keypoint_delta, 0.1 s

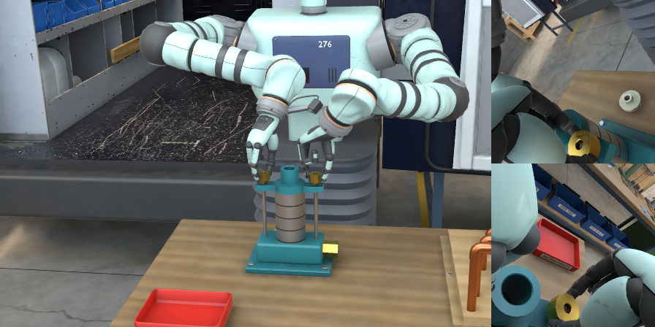R 13 481 1349, 0 100 0, -62 0 -78, 14, tips 13 21 104, 13 57 105, 5 38 53. L 116 480 1329, -1 100 0, 78 0 -62, 12, tips 13 -22 104, 13 -57 106, 5 -37 53. Base. Camera 673, -1 32 95, 100 4 0

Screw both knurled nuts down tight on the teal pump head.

R500500501490499489509499509t501504500i501498499m500500500 L500500499492499509509500493t500492498i502510497m500500500 B500500500
